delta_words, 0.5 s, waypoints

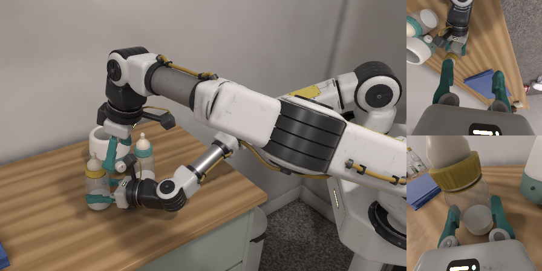R -237 605 702, -96 16 23, 24 0 97, 56. L -155 420 606, -21 97 8, -21 4 -98, 72. Camera 1531, 2 53 85, 100 -4 0

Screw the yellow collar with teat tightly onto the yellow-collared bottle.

R right 0 tipaway 0 close 9 L left 1 away 1 tipaway 0 open 1
